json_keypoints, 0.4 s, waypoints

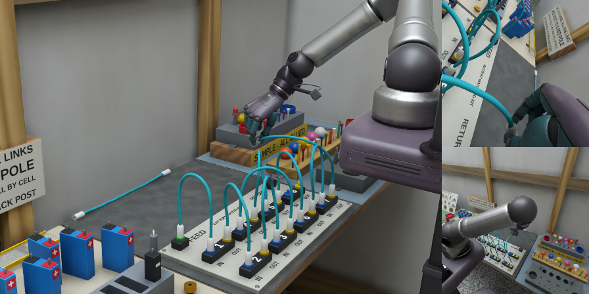R 480 -110 176, 21 -6 -98, 30 95 1, 4, tips 15 33 124, 16 59 125, 6 44 64, -10 42 57, -22 41 52. Base. Camera -260 1218 714, 51 -79 -35, -83 -55 3
{"arm": {"points": [454.5, -103.3, 292.8, 476.3, -121.2, 175.6, 483.5, -98.7, 175.8], "thumb": [14.8, 32.9, 123.6], "index": [15.8, 58.6, 124.9], "middle": [6.1, 44.4, 64.2], "ring": [-10.0, 41.7, 56.8], "little": [-22.0, 41.3, 51.6]}, "base": [0.0, 0.0, 0.000]}

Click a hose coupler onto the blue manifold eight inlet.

{"arm": {"points": [397.0, -102.8, 335.3, 385.2, -108.0, 215.6, 391.6, -89.0, 215.8], "thumb": [16.1, 45.3, 119.3], "index": [17.8, 46.4, 120.4], "middle": [6.1, 45.0, 63.4], "ring": [-10.0, 42.4, 55.7], "little": [-21.7, 41.6, 50.6]}, "base": [-0.8, -0.1, 0.000]}
